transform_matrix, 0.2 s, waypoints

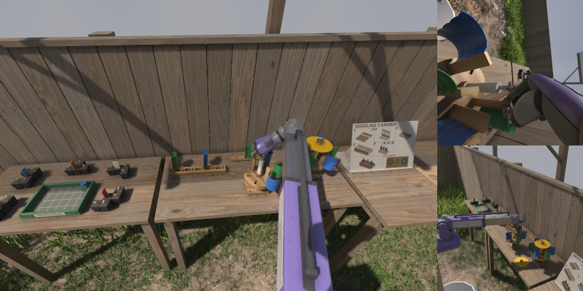R 735 -142 222, 51 26 -82, -48 88 -1, 3, tips 15 39 121, 23 58 122, 6 56 123, -8 28 64, -17 31 57. Base. Camera 41 157 875, 77 -12 -63, -15 -99 0
matrix: -0.717 -0.478 0.508 0.735 -0.399 0.878 0.263 -0.142 -0.572 -0.015 -0.820 0.222; gripper: 0.003; thumb: 0.015 0.039 0.121; index: 0.023 0.058 0.122; middle: 0.006 0.056 0.123; ring: -0.008 0.028 0.064; little: -0.017 0.031 0.057
base: 0.000 0.000 0.000

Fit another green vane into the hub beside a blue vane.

matrix: -0.716 -0.478 0.509 0.735 -0.400 0.878 0.263 -0.142 -0.572 -0.015 -0.820 0.217; gripper: 0.000; thumb: 0.015 0.051 0.116; index: 0.022 0.054 0.121; middle: 0.005 0.047 0.118; ring: -0.008 0.028 0.063
